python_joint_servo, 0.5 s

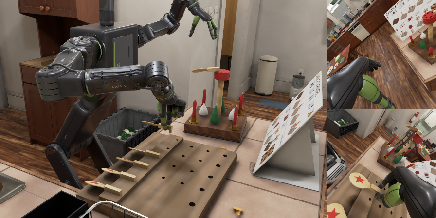R joints 79 68 -73 95 119 -78 -62, 439 -291 122, 1 0 -100, 6 100 0, 1, tips 15 34 124, 16 56 126, 6 45 63, -10 41 57, -22 41 51. L joints 120 83 -71 125 96 -100 42, 340 339 321, 0 0 -100, -100 0 0, 96, tips 15 12 123, 21 -106 124, 4 -106 125, -13 -107 122, -28 -104 102. Torso joints 460. Base. Camera 813 -1186 563, -37 85 -37, 91 41 3
right.servo_j([1.375, 1.188, -1.271, 1.656, 2.071, -1.367, -1.083])
right.gripper.move(0.001)
right.move_thumb(0.015, 0.034, 0.124)
right.move_index(0.016, 0.056, 0.126)
right.move_middle(0.006, 0.045, 0.063)
right.move_ring(-0.010, 0.041, 0.057)
right.move_little(-0.022, 0.041, 0.051)
left.servo_j([2.093, 1.453, -1.241, 2.180, 1.678, -1.750, 0.734])
left.gripper.move(0.096)
left.move_thumb(0.015, 0.012, 0.123)
left.move_index(0.021, -0.106, 0.124)
left.move_middle(0.004, -0.106, 0.125)
left.move_ring(-0.013, -0.107, 0.122)
left.move_little(-0.028, -0.104, 0.102)
torso.move(0.460)
base.move(0.000, 0.000, 0.000)

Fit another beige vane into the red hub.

right.servo_j([1.604, 1.028, -1.258, 1.665, 2.081, -1.419, -0.739])
right.gripper.move(0.000)
right.move_thumb(0.016, 0.047, 0.120)
right.move_index(0.018, 0.043, 0.121)
right.move_ring(-0.010, 0.043, 0.056)
right.move_little(-0.022, 0.042, 0.050)
left.servo_j([2.094, 1.451, -1.240, 2.177, 1.679, -1.752, 0.734])
torso.move(0.459)
